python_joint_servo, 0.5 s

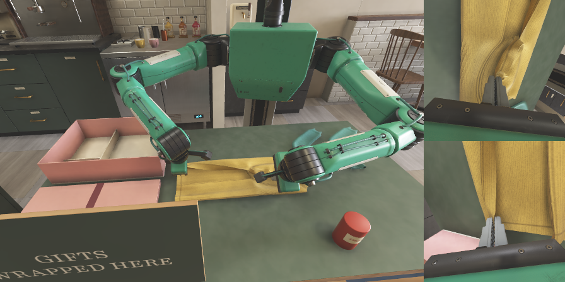R joints 84 42 -96 92 101 -104 -55, 533 -263 25, -46 -13 -88, 84 25 -48, 4. L joints 73 24 -80 84 108 -100 -13, 529 61 35, -55 -16 -82, -79 -23 57, 2. Torso joints 493. Base. Camera 1023 -37 541, -77 -18 -61, -22 98 -2
right.servo_j([1.458, 0.736, -1.672, 1.609, 1.755, -1.807, -0.968])
right.gripper.move(0.004)
left.servo_j([1.269, 0.427, -1.389, 1.467, 1.881, -1.747, -0.218])
left.gripper.move(0.002)
torso.move(0.493)
base.move(0.000, 0.000, 0.000)

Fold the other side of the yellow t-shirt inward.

right.servo_j([1.456, 0.734, -1.673, 1.606, 1.755, -1.808, -0.969])
right.gripper.move(0.001)
left.servo_j([1.264, 0.426, -1.390, 1.462, 1.880, -1.746, -0.224])
left.gripper.move(0.000)
